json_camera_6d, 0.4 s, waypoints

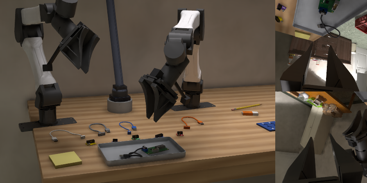R -162 -68 1187, 58 63 -52, 44 29 85, 34. L 47 75 1222, -57 80 -18, 57 23 -78, 32. Camera 501, 2 -97 -26
{"right": {"position": [-0.162, -0.068, 1.187], "rotation": [-0.683, 0.722, 0.110, 0.444, 0.291, 0.847], "gripper": 0.034}, "left": {"position": [0.047, 0.075, 1.222], "rotation": [0.584, 0.553, 0.594, 0.575, 0.234, -0.784], "gripper": 0.032}}

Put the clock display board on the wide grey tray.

{"right": {"position": [-0.162, -0.068, 1.187], "rotation": [-0.683, 0.722, 0.110, 0.444, 0.291, 0.847], "gripper": 0.034}, "left": {"position": [0.061, 0.027, 1.222], "rotation": [0.579, 0.560, 0.593, 0.579, 0.230, -0.782], "gripper": 0.032}}
